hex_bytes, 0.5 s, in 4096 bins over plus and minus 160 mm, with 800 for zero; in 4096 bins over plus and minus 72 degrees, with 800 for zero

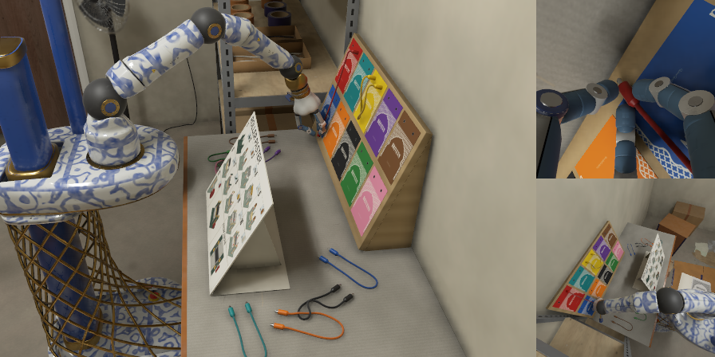R 160 907 1582, 37 93 4, 92 -38 12, 15, tips 0 -15 146, 13 8 147, -14 8 147. Base. Camera 963, 0 57 82, 100 1 0

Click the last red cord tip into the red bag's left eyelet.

80882482A800800800E0F800800800800800800800800800800800800
